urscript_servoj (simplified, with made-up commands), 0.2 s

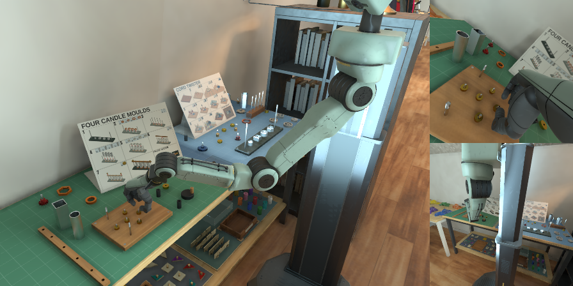R joints 44 38 71 -27 -81 48, 542 -560 43, 4 -2 -100, -6 -100 2, 13, tips 22 33 128, 23 79 131, 8 52 89, -13 49 78. Torso joints 631. Base. Camera 1165 164 821, -74 -47 -47, -55 83 3
servoj([0.7737, 0.6633, 1.2305, -0.4689, -1.4125, 0.8296])
rq_move(226)
set_thumb([0.022, 0.033, 0.128])
set_index([0.023, 0.079, 0.131])
set_middle([0.008, 0.052, 0.089])
set_ring([-0.013, 0.049, 0.078])
set_torso([0.631])
set_base([0.000, 0.000, 0.0000])

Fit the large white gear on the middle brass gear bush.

servoj([0.7723, 0.6991, 1.2995, -0.4638, -1.5101, 0.7822])
rq_move(225)
set_index([0.023, 0.080, 0.131])
set_middle([0.007, 0.052, 0.089])
set_ring([-0.013, 0.048, 0.079])
set_base([0.000, 0.000, -0.0002])
